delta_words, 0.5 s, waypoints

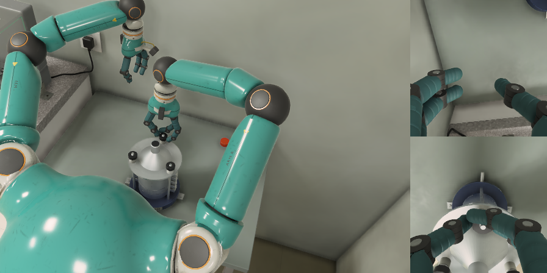R -34 796 714, -2 100 -3, 99 2 -14, 7, tips 0 -15 145, 12 -5 137, -12 24 147. L -143 736 910, 0 100 0, -44 0 -90, 37, tips 0 28 146, 12 -27 146, -12 -26 146. Base. Camera 999, 9 74 67, 99 -12 0

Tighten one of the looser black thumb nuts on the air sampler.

R right 1 up 50 near 4 ccw 10 open 27t500489501i500529509m500501500 L up 1 near 1 tipaway 0 open 1t500500500i500500500m500500500 B500500500
